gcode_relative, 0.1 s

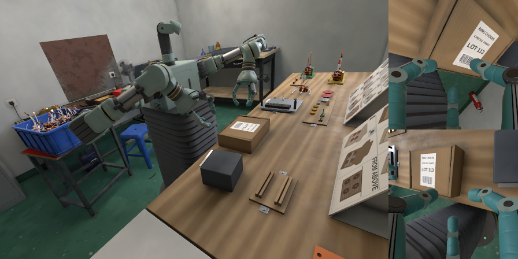R 435 -194 185, 26 56 -79, -33 -72 -62, 50, tips 0 -33 147, 28 16 147, -28 16 147. L 431 86 143, 8 -40 -91, 90 -36 24, 54, tips 0 36 146, 29 -18 146, -30 -18 147. Base. Camera 874 -659 472, -67 59 -46, 71 68 -16

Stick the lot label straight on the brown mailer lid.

T1 G91 G1 X0.0 Y0.0 Z0.0 A0.0 B0.0 C0.0 S49.8
T2 G91 G1 X1.2 Y20.8 Z7.1 A0.0 B0.0 C0.0 S53.6
T2 M100 (index) -0.1 1.6 0.1
